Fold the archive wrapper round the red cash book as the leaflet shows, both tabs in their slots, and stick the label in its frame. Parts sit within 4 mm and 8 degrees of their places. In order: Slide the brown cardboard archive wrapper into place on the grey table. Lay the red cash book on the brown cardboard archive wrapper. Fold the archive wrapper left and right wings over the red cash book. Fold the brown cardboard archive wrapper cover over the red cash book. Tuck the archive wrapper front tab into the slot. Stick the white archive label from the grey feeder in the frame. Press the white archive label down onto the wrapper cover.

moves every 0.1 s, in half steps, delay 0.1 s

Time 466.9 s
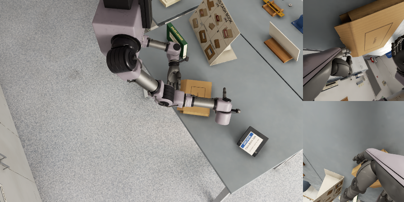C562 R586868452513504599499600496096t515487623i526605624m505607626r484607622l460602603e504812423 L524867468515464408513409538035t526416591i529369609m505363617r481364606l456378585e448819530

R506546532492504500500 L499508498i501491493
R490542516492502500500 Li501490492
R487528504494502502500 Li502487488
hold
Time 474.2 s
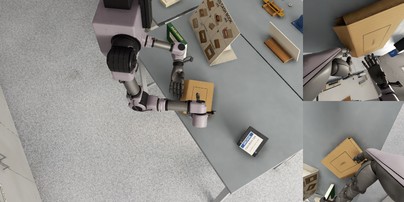C562 R548866441500515599500599485096t515487623i526605624m505608625r484606621l460602603e469824421 L529867468510464407515408537037t525417593i529368608m505363617r481364606l456378585e454821531

R601496509510512497500m500499500 L504502499
R604498510510512499500
R598502512508512500500 L504502499
R595504517506510498500
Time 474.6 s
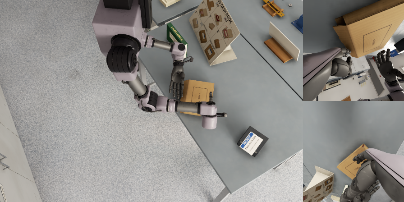C562 R568864442510507599499600493096t515487623i526605624m505607625r484606621l460602603e484821419 L529868468510464407515408537037t525417593i529368608m505363617r481364606l456378585e454821530

R588514529502510499500
R572528543496510501500 L502502499
R553538551494508502500 L502504501
R539544551492506502500
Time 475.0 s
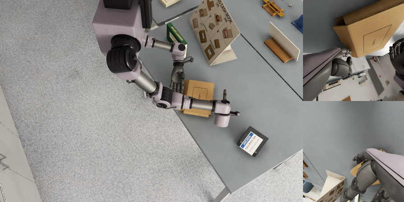C562 R587867448517504598499600496096t515487623i526605624m505606625r484606621l460602603e501813421 L529868468510464407515408537037t525417593i529368609m505363617r481364606l456378585e455821530

R518546538490506501500 L502502499
R494544523492504500500 L502502499
R485536511494502502500
hold
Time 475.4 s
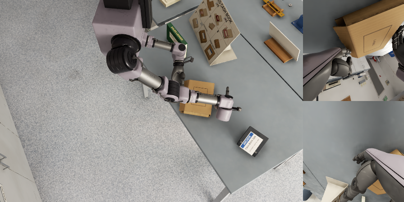C562 R590878457520509597498600491096t515487623i526605624m505606625r484606621l460602603e508809426 L529868468510464407515408537036t525417593i529369610m505363617r481364606l456378585e455821530

hold
hold
R496500499 L504506499
R494500500 L506510498
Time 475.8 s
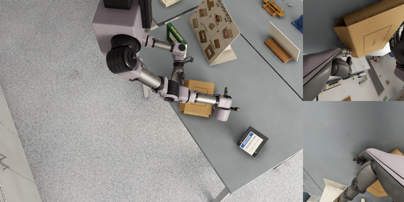C562 R590879457521510597498599490096t515487623i526605624m505606625r484606621l460602603e508809426 L529868468510464407515408537036t525417593i529370610m505363617r481364606l456378585e455821530

R494500500 L508510498
R492500500 L510508497
L511508496
R492502500l500501499 L511506496
